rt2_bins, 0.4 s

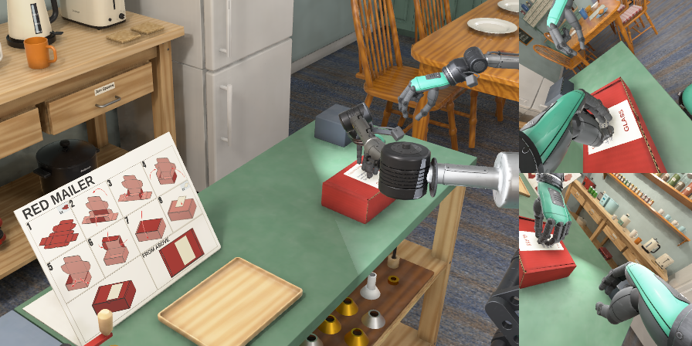R 526 -255 976, 22 13 -97, 85 47 26, 21, tips 15 28 124, 24 65 125, 6 65 125, -10 40 66, -21 39 59. L 527 -12 905, -2 -1 -100, -6 100 0, 10, tips 15 -35 124, 21 -58 126, 4 -62 126, -12 -59 122, -27 -61 109. Base. Camera -76 1454 1805, 47 -72 -50, -83 -55 1

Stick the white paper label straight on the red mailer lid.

0 128 128 128 128 128 128 198 128 128 128 128 128 128 128 128 128 128 128 128 128 128 128 128 128 124 128 128 128 232 128 128 128 128 128 128 129 132 127 128 128 128 128 128 128 128 128 128
